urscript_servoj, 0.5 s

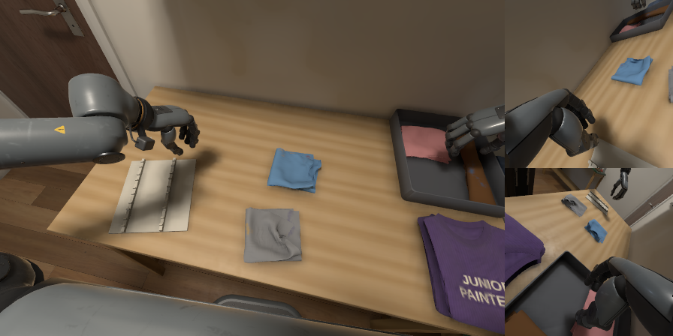R joints 43 78 -37 75 110 -85 -85, 560 -476 137, 8 -19 -98, 7 98 -18, 46, tips 16 15 124, 26 78 125, 6 78 125, -15 78 121. L joints 41 105 -59 143 59 -34 40, 466 226 146, 1 0 -100, -86 50 -1, 18, tips 17 -30 123, 25 -63 124, 6 -64 124, -14 -64 121. Torso joints 597. Base. Head 8 55. Camera 122 9 580, 57 8 -82, 14 -99 0
servoj([0.7442, 1.3630, -0.6393, 1.3155, 1.9192, -1.4751, -1.4750]) # right
rq_move(133) # right
set_thumb([0.016, 0.015, 0.124]) # right
set_index([0.026, 0.078, 0.125]) # right
set_middle([0.006, 0.078, 0.125]) # right
set_ring([-0.015, 0.078, 0.121]) # right
servoj([0.7107, 1.8245, -1.0231, 2.4955, 1.0324, -0.5991, 0.6997]) # left
rq_move(208) # left
set_thumb([0.017, -0.030, 0.123]) # left
set_index([0.025, -0.063, 0.124]) # left
set_middle([0.006, -0.064, 0.124]) # left
set_ring([-0.014, -0.064, 0.121]) # left
set_torso([0.597])
set_base([0.000, 0.000, 0.0000])
set_head([0.1387, 0.9609])

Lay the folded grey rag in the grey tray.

servoj([0.6379, 1.4832, -0.6188, 1.6790, 2.0209, -1.3376, -1.2799]) # right
rq_move(132) # right
set_thumb([0.017, 0.016, 0.123]) # right
set_index([0.027, 0.078, 0.125]) # right
set_ring([-0.016, 0.077, 0.121]) # right
servoj([0.7054, 1.8222, -1.0262, 2.4945, 1.0199, -0.5958, 0.7051]) # left
set_thumb([0.017, -0.029, 0.123]) # left
set_index([0.025, -0.064, 0.124]) # left
set_torso([0.599])
set_base([0.000, 0.000, 0.0001])
